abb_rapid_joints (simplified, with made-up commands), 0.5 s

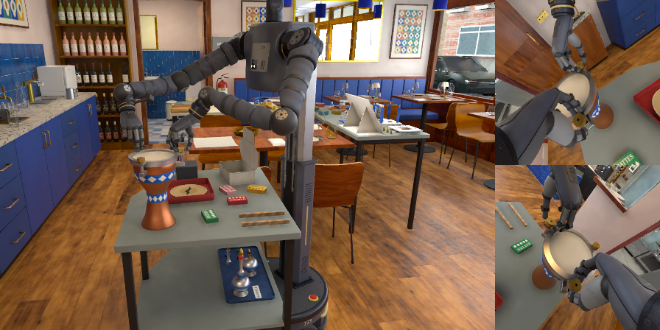R joints 59 19 -56 52 87 -72 -68, 624 -93 296, 0 0 -100, 5 100 0, 21, tips 15 28 124, 23 64 125, 6 65 125, -10 43 57, -22 42 51. L joints 36 25 -59 110 19 -77 43, 493 29 297, 0 -1 -100, -93 36 0, 30, tips 15 -24 124, 24 -69 125, 6 -69 125, -10 -40 64, -22 -40 57. Torso joints 929. Base. Camera 1028 1344 666, -51 -81 -30, -85 53 0
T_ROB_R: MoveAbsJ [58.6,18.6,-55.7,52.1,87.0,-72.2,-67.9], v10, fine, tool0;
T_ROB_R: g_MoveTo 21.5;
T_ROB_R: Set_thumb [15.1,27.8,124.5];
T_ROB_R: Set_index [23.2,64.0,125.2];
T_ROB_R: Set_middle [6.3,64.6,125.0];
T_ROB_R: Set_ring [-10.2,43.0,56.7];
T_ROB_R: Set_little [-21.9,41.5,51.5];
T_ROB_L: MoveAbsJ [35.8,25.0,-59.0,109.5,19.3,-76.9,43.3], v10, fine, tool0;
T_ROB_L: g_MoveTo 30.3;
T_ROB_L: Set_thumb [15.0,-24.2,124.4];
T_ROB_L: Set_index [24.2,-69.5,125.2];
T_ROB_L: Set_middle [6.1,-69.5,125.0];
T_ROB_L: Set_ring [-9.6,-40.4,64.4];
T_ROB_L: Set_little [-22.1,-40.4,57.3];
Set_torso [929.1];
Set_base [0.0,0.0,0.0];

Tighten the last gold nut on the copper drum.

T_ROB_R: MoveAbsJ [58.7,18.5,-55.8,52.0,86.9,-72.2,-67.9], v10, fine, tool0;
T_ROB_R: g_MoveTo 5.2;
T_ROB_R: Set_thumb [16.1,40.8,120.8];
T_ROB_R: Set_index [22.5,57.8,123.2];
T_ROB_R: Set_middle [6.3,58.6,123.0];
T_ROB_R: Set_ring [-10.1,42.4,57.4];
T_ROB_R: Set_little [-21.5,41.1,52.9];
T_ROB_L: MoveAbsJ [31.1,7.2,-55.7,101.4,-7.7,-107.5,77.1], v150, fine, tool0;
T_ROB_L: g_MoveTo 21.8;
T_ROB_L: Set_thumb [15.1,-28.1,124.4];
T_ROB_L: Set_index [23.7,-66.8,125.2];
T_ROB_L: Set_middle [6.6,-66.7,125.0];
T_ROB_L: Set_ring [-9.6,-40.3,65.6];
T_ROB_L: Set_little [-21.1,-39.3,59.3];
